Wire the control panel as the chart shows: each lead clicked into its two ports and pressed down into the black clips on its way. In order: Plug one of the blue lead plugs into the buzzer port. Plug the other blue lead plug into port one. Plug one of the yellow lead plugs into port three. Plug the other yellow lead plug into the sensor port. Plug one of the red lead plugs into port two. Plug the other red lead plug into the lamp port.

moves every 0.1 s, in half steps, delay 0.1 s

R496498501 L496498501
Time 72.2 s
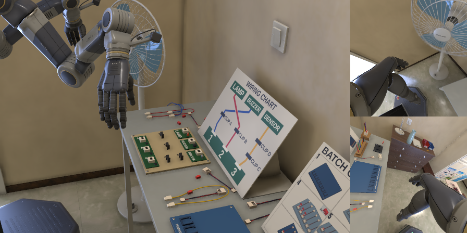C529 R470619477513599503485504401096t515488623i521606624m504606625r487607622l472604602e422616543 L408629635521597491535484408096t515512623i521394624m504394625r487393622l472396602e343609582

B501497497
B502488488
R499500498 L499500498 B504477476
B506467466
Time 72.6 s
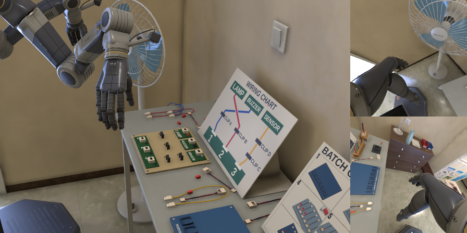C529 R470618470513599501482504402096t515488623i521606624m504606625r487607622l472604602e425616536 L413629630521597489532483407096t515512623i521394624m504394625r487393622l472396602e348608578

B507458457
B507451451
B508448447
B508448446
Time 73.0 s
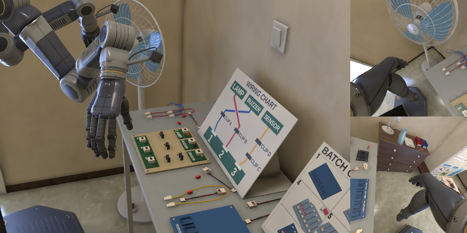C529 R469620434513599500468504405096t515488623i521606624m504606625r487607622l472604602e433616508 L437630601519597487518484403096t515512623i521394624m504394625r487393622l472396602e363608560

B508450448
B507454454
B506461461
B505471470
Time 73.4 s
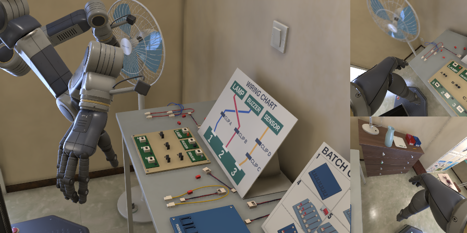C529 R463620400513599499455505411096t515488623i521606624m504606625r487607622l472604602e438616479 L454629570517597485504484401096t515512623i521394624m504394625r487393622l472396602e375609541

B503482480
B501492492
hold
hold
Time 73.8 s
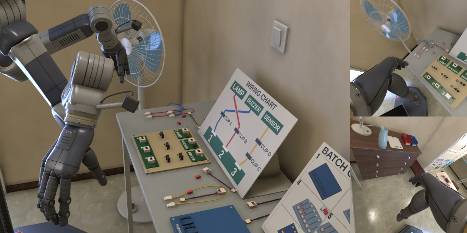C529 R460619393513599498451505413096t515488623i521606624m504606625r487607622l472604602e438616472 L457629563517597484501484401096t515512623i521394624m504394625r487393622l472396602e378609536

hold
hold
hold
hold
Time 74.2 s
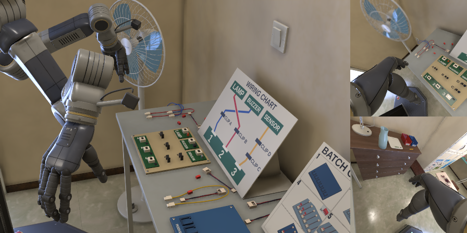C529 R460619393513599498451505413096t515488623i521606624m504606625r487607622l472604602e438616472 L457630563517597484501484401096t515512623i521394624m504394625r487393622l472396602e378608536

hold
hold
hold
hold
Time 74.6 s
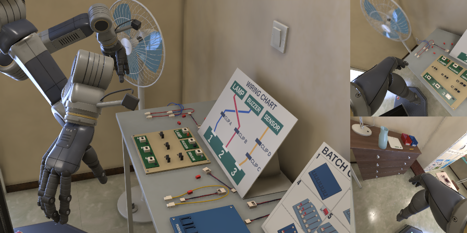C529 R460619393513599498451504413096t515488623i521606624m504606625r487607622l472604602e438616472 L457629563517597484501484401096t515512623i521394624m504394625r487393622l472396602e378609536

Ri499500500m500493500r500499500
Ri497500500m500467494r500480501l501492504
Ri495500500m501444473r501448487l503463506
Ri495500500m502448456r502437457l507439486
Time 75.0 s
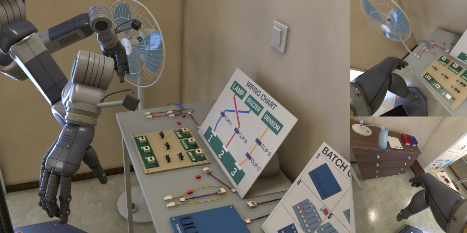C529 R460619393513599498451504413087t515488623i518606624m505573619r488584622l473593607e438616472 L457629563517597484501484401096t515512623i521394624m504394625r487393622l472396602e378609536

Rm501470460r502456447l507444457
Rr502484459l505472452
Rr501498486l501496471
Rm501500494r500500498l500501493
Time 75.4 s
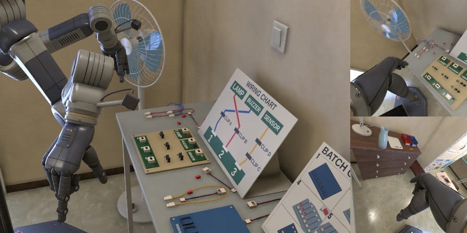C529 R460619393513599498451504413072t515488623i515605624m506543579r490540569l479539562e438616472 L457629563517597484501484401096t515512623i521394624m504394625r487393622l472396602e378609536

Rr500500498l500500498
Rr500501496l500500498
Rm500500499l500500498
Lm500501500
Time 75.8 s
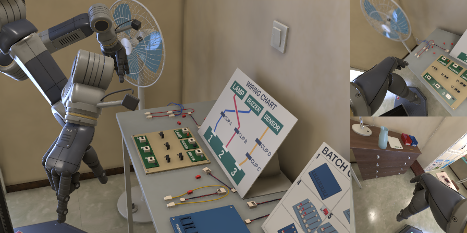C529 R460619393513599498451504413072t515488623i515605624m506544574r490540566l479539560e438616472 L457629563517597484501484401096t515512623i521394624m504394625r487393622l472396602e378609536

Li498500500m500515500r500508501l500501501
Li496500500m500547485r500538496l502520507
Li495500500m501556465r502563471l505552499
Li496500500m502543453r502555450l507563472
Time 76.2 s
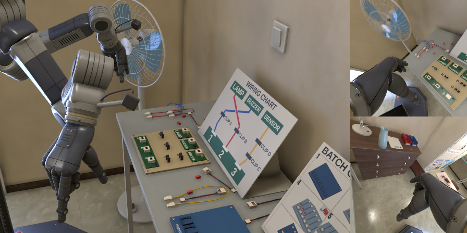C529 R460619393513599498451504413072t515488623i515605624m506544574r490540566l479539560e438616472 L457629563517597484501484401081t515512623i518394624m504438612r487432617l473418609e378609536

Lm502519463r502529451l505543452
Lr501506472
Ll500500481
Lr501499497
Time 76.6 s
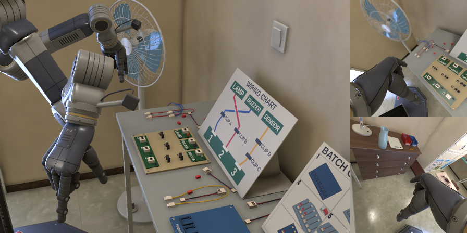C529 R460619393513599498451504413072t515488623i515605624m506544574r490540566l479539560e438616472 L457629563517597484501484401072t515512623i515395624m506456575r490460568l478461562e378609536

Lm500500499r500500498l501500498
hold
Lr500500499
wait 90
R504494522499486503500t500502501i500494502 L495494510503512503500t500498501i500506502
R508488542498470507500t500510502i500484502 L493488522505524507500t500490502i500516502
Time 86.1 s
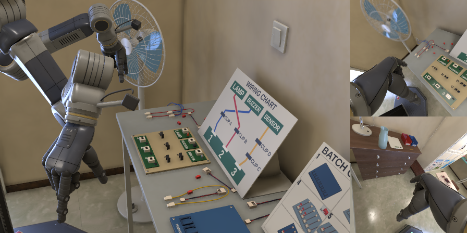C529 R460619393513599498452504412072t515488623i515605624m506544574r490540566l479539560e437617473 L457629563516597484500484401072t515512623i515395624m506456574r490460566l479461560e378609536

R512486551499466509500t500512501i500484501 L492486526505530509500t500488501
R512486553499466509500t500513501i500488500 L492486526507530508500t500487501i500511500
R512488551498464507500t500509500i500491499 L492486524507530508500t500491500i500508499
R513488548498464507500i500488500 L493486522505530507500i500510499
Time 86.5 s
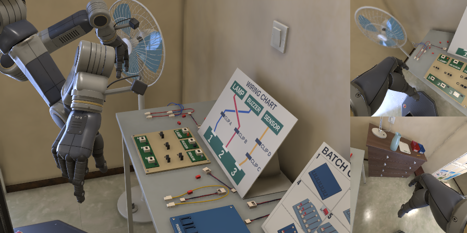C529 R463617404506600499477500403050t515501627i515588625m506544574r490540566l479539560e434620478 L456627569506599486479488403050t515499627i515411626m506456574r490460566l479461560e378611538

R511488549499466509500t500503498i500488500 L493486522505528507500t500497498i500511500
R514486550499464509500t500508499i500488500 L492486524507528508500t500492499i500512500
R512488551499464509500t500511500i500488500 L492486524507530508500t500489500i500512500
R512488551499466509500t500512500i500489500 L492488524507530508500t500488500i500512500e506502504
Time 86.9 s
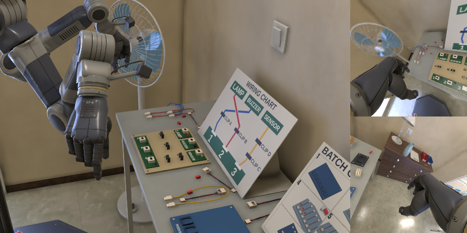C529 R466614415500600498504498400035t515508624i515573625m506544574r490540566l479539560e431622481 L454624573497599490458490410036t515492624i515425625m506456574r490460566l479461560e380612541

R512486551498466507500t500511500i500495500 L493488524507528508500t500489500i500505500
R514488550500464506500t500510500i500496500 L493488524505528507500t500490500i500505500
R512488551501464508500t500510500 L493488524505530507500t500490500
R512486551499466509500t500504500i500499500 L493490522507530508500t500499499i500504499
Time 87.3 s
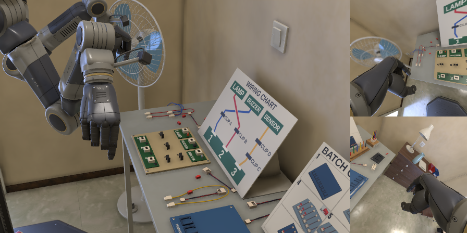C529 R469612426495600497530499405018t515521624i515565626m506544574r490540566l479539560e430623483 L453621579490599496440490421018t515479624i516434626m506457574r490460566l479461560e382613542

R512488551499466509500t500507498i501490497m500500499r500500499l500500499 L493490524507528508500t500489497i501513496m500500498r500500498l500500498
R512490551499464509500t500503500i500499500m500499500r500499500 L493490524505528509500t500496500i499500500m500500501r499500500l500500499
R510490552498464507500t500505499i500496499m500499500r500500499 L493490524506530506500t501491499i501506499m500500499r500500499l500500499
R508490552498466507500t501511497i501491497m500500498r500500498l500501498 L493490524508530504500t500503502i499493502m500500501r500500501l500500501
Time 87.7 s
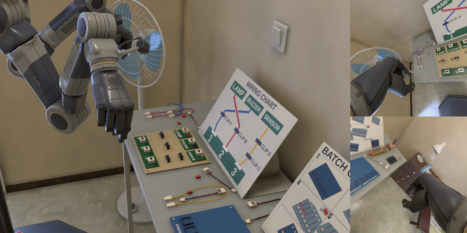C529 R472610437489599493555500416009t515528624i516560625m506543574r490540566l479539559e430624485 L452619584483599504424489436007t515471623i516440624m506457574r490460565l479461559e384614544

R508490552498466507500t500501501i500503501m500501500r500500501l500500501e503498516 L493490524510528503500t500498500i500501500
R509492554498464507500t500502500i500499500r500500501l501500500e506498530 L493492524511528500500t500502501i499494501
R508492559495464504500t499495502i499509502l500500501e499500532 L495494523510530499500
R507492561492466503500m500500501e490504527 L495494523508530499500
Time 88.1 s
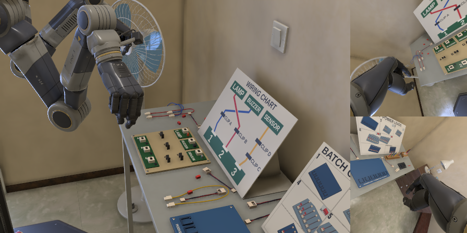C529 R474608448486598487575502434005t515532624i516559625m506544574r490540566l479539559e430624490 L451617589484598515412492453008t515470624i516438625m506456574r490460566l479461560e384616547

R505492562492466501500e486506522 L493494524509528501500t500501500
R503494563494466500500e485508518 L496494525511528500500
R503494563494464500500e484508514 L497494522510530499500
R503496563492464501500e483508512 L495494523510530499500
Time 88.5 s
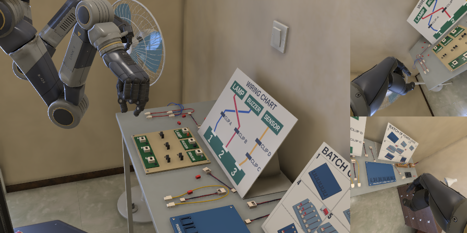C529 R476607462490597478590499456009t515530624i516564625m506544575r490540566l478539559e426625494 L451616594488596525404495474010t515471624i515435625m506456574r490460566l479461560e384619551

R503496563492466501500 L496496525510528499500
R503496563492466501500 L496498525511528500500e505506513
R501498563492464501500 L498496524511528500500
R501498563493464498500 L498496524510528499500
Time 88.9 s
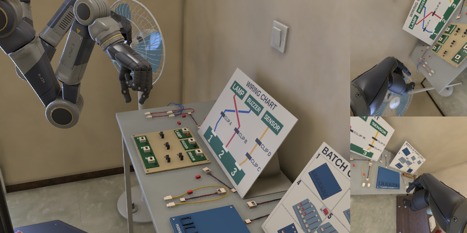C529 R477606475497595470598498482009t515530624i516564625m506544575r490540566l478539559e423627496 L451615600495594535400496495011t515471624i515435625m506456574r490460566l479461560e385620554

R503496563493466498500 L499498526510530499500
R500496561492466501500 L499498526510530499500
R500498561492464501500 L500500523511528500500
R502498561492464501500 L500500523508528499500
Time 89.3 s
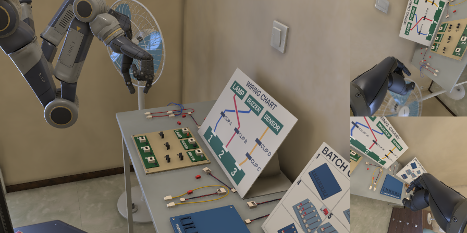C529 R479606488506593464600497508009t515530624i516564625m506544575r490540566l478539559e421627498 L452615605504590542402496517011t515472624i515435625m506456574r490460566l479461560e386622559

R502498561492466501500 L500498523508530497500
R500498561492466501500 L500500525509530495500
R500500561494464500500 L500500525508528493500e508504516
R500500561494464500500 L500500525506528492500e512502515
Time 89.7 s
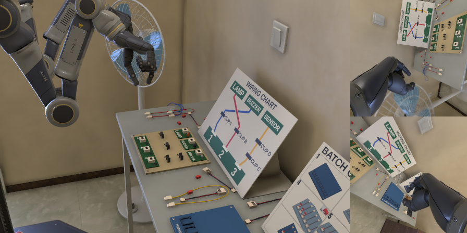C529 R480606502515591461594499535009t515530624i516564625m506544575r490540566l478539559e421627499 L453615611516587546408496539011t515472624i515435625m506456574r490460566l479461560e388624563

R500500561493464498500 L503500527505528490500e513502519
R499502564494466496500 L503502527506530492500
R499504568496466495500 L503504527506530492500
R499504570497464492500 L503504527506528492500
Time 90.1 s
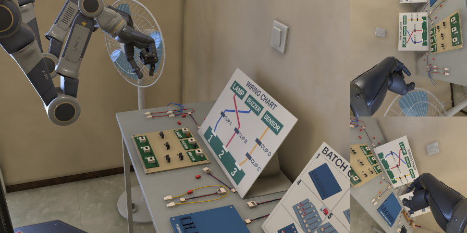C529 R481606516527588462581500558009t515529624i516564625m506544575r490540566l478539559e420628501 L455615616532584545419500558011t515472624i515435625m506456574r490460566l479461560e391624568

R499504570499464492500 L505502526506528492500
R499506568499466492500 L507502525506530492500
R499508568497464492500 L505504526506530492500
R498508566497464492500 L505504526506528492500
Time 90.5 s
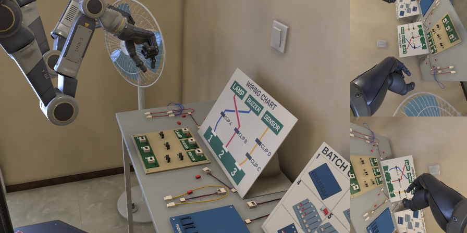C529 R482607532542585469563498578009t515529624i516564625m506544575r490540566l478539559e417628501 L457616622546579539434502575011t515472624i515435625m506456574r490460566l479461560e396623574

R498506566499466492500 L507504525506528492500
R499506568499466490500 L507504527506530492500e531486529
R499508568499464490500 L506504528506530492500
R499508568499464492500 L507502525506528492500
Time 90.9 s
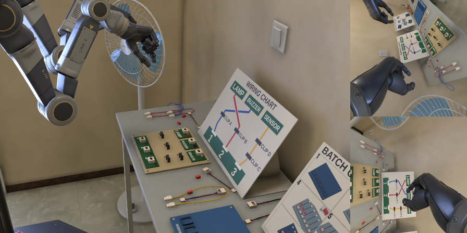C529 R482609545552582478543496590009t515529624i516564625m506544575r490540566l478539559e417629501 L459616627558575532450502586011t515472624i515435625m506456574r490460566l479461560e400622579

R498508566497464492500 L507502525506528492500e517494541
R500506566497464492500 L506502523506526492500e497504552
R501506568499464492500 L503502514502516495500e490508537
R501508568499464492500
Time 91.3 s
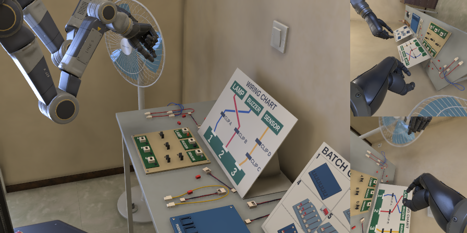C529 R483611563562578494513497599009t515529624i516564625m506544575r490540566l478539559e419627503 L461617633568570521470500596011t515472624i515435625m506456574r490460566l479461560e403621590

R500508566499464492500
R501506563499466492500
R501506557499468492500
R501506551499472492500
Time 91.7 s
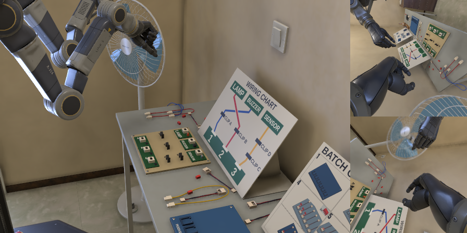C529 R484612578566574510487499599009t515529624i516564625m506544575r490540566l478539559e423625505 L461617633569570520471501596011t515472624i515435625m506456574r490460566l479461560e403621590

R500504542500478494500
R499502532499482496500
R499500515499490498500
R499500503
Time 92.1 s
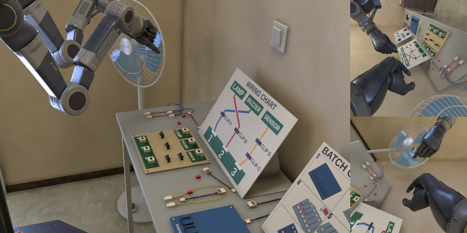C529 R484613588567572519471501596009t515529624i516564625m506544575r490540566l478539559e426624507 L461617633569570520471501596011t515472624i515435625m506456574r490460566l479461560e403621590

hold
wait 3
R497498497 L497498497
hold
R497498497 L497498497
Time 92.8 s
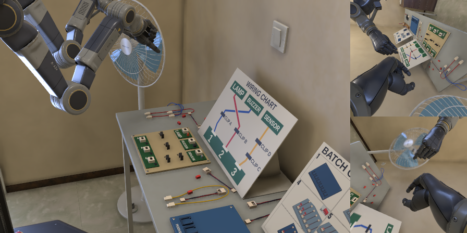C529 R484613588567572520471500596009t515529624i516564625m506544575r490540566l478539559e425624507 L461617633569570520471501596011t515472624i515435625m506456574r490460566l479461560e402621590

hold
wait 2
R499504498e501506502 L497504499e499508503
R499514498e501516502 L497514499e499518503
R497528499e501528502 L499526498e500528500
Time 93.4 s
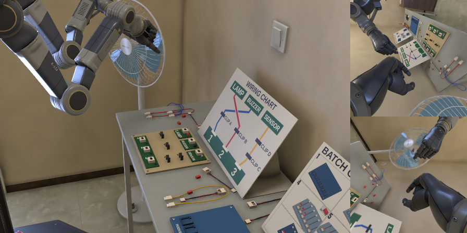C529 R484615588567572520471500596009t515529624i516564625m506544575r490540566l478539559e425625507 L461619633569570520471501596011t515472624i515435625m506456574r490460566l479461560e402623590

R497538499e500538500 L499538498e499536498
R499546498e497542497 L499546498e497544497
R499548496e497544497 L497548499e495544498
R497544497e497542499 L497546497e495544498
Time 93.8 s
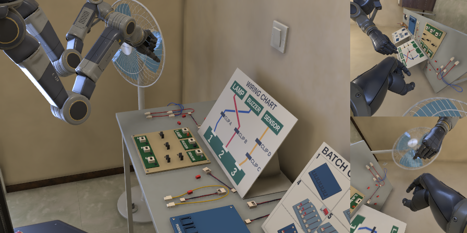C529 R484625587567572520471500596009t515529624i516564625m506544575r490540566l478539559e424634506 L461629633569570520471501596011t515472624i515435625m506456574r490460566l479461560e401632590

R497540499e500540500 L497542497e497542499
R497536499e503538501 L497536499e503538501
R499538498e503538501 L499536498e503538501
R499536498e503538501 L499536498e503538501
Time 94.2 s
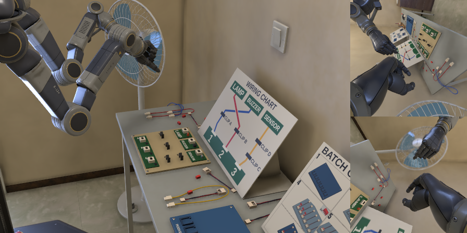C529 R484634587567572520471500596009t515529624i516564625m506544575r490540566l478539559e424643506 L461638633569570520471501596011t515472624i515435625m506456574r490460566l479461560e401641590

R499536498e503540501 L499538498e502538499
R497538499e502540499 L497538499e502540499
R497540499e500540500 L497540499e500540500
R497536499e501538502 L497536499e503538501
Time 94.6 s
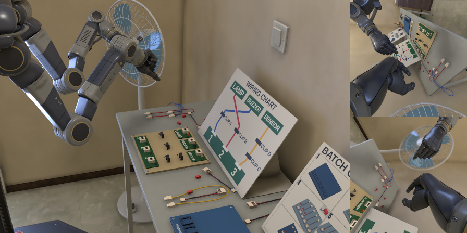C529 R484643588567572520471500596009t515529624i516564625m506544575r490540566l478539559e424652506 L461647633569570520471501596011t515472624i515435625m506456574r490460566l479461560e401650590

R497538499e500540500 L497538499e500540500
R499538498e502540499 L499536498e502540499
R499540498e502540499 L499538498e500540500
R499538498e502540499 L499538498e500540500
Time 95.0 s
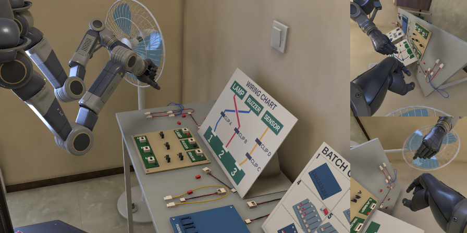C529 R484651588567572520471500596009t515529624i516564625m506544575r490540566l478539559e424661506 L461655633569570520471501596011t515472624i515435625m506456574r490460566l479461560e401658590

R497538499e501540502 L497538499e502540499
R497532499e503538503 L497532499e506538500
R497522499e508532506 L497522499e510532503
R499510498e505518502 L499512498e507518502
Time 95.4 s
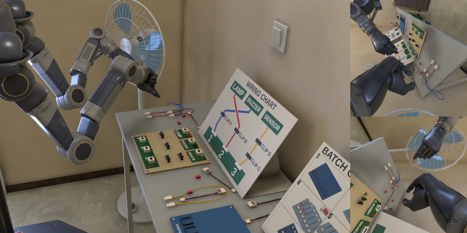C529 R484659588567572520471500596009t515529624i516564625m506544575r490540566l478539559e425669507 L461662633569570520471501596011t515472624i515435625m506456574r490460566l479461560e402666590

L499502498
L499498498502500499500
hold
hold
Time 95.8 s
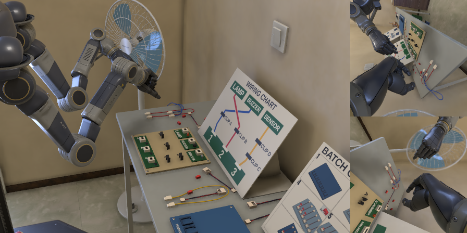C529 R484659588567572520471500596009t515529624i516564625m506544575r490540566l478539559e425669507 L461663633569569521471500596011t515472624i515435625m506456574r490460566l479461560e402667590

R499504503
R504514518
R511528537501500497500
R519540555 L497500499
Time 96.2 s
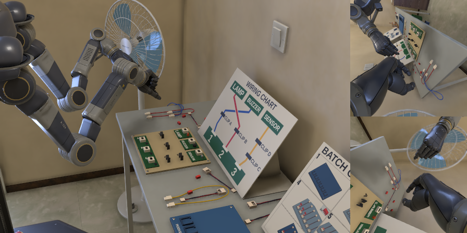C529 R485661590567572520471500596009t515529624i516564625m506544575r490540566l478539559e425669507 L461663633569569521471500596011t515472624i515435625m506456574r490460566l479461560e402667590

R523548566501498497500
R523554570503498497500
R522558569502500495500
R516562558504500492500
